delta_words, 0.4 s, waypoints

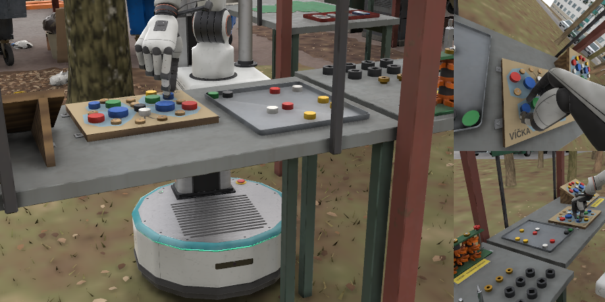R -164 433 1651, 1 100 0, -18 0 -98, 18, tips 21 39 176, 22 93 178, 9 64 89, -14 61 79, -31 59 72. Camera 483, -1 35 94, 100 1 0

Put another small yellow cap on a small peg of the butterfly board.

R right 64 up 25 near 25 tipaway 0 open 2t500499500i499503500m500498513r500496511l501496511
